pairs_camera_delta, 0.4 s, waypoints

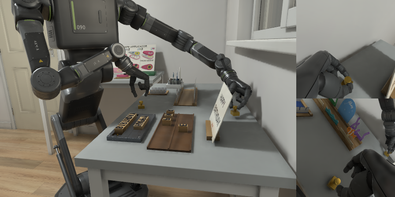R -34 -21 986, 4 97 26, 98 -9 20, 19, tips 15 23 124, 15 71 125, 6 44 74, -10 40 66, -21 39 60. L 335 29 812, -41 84 -35, -78 -12 61, 5, tips 15 -33 124, 16 -61 125, 7 -44 63, -10 -41 57, -21 -41 52. Base. Camera 292, -4 -97 -25

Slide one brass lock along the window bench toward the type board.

R: position x=+0 y=+0 z=+0 rotation rx=-0.4 ry=+0.6 rz=+0.1 grip=-1 thumb thumb_x=+0 thumb_y=+0 thumb_z=+0 index index_x=+0 index_y=-1 index_z=+0 middle middle_x=+0 middle_y=+0 middle_z=+0 ring ring_x=+0 ring_y=+0 ring_z=+0 little little_x=+0 little_y=+0 little_z=+0 | L: position x=-47 y=-12 z=+52 rotation rx=+0.9 ry=+17.2 rz=+4.8 grip=-5 thumb thumb_x=+0 thumb_y=-6 thumb_z=-1 index index_x=+1 index_y=+6 index_z=-2 middle middle_x=+0 middle_y=-1 middle_z=-1 ring ring_x=-1 ring_y=-2 ring_z=-1 little little_x=+0 little_y=-1 little_z=-1 | base forward=+0 left=+0 turn_left=+0.0
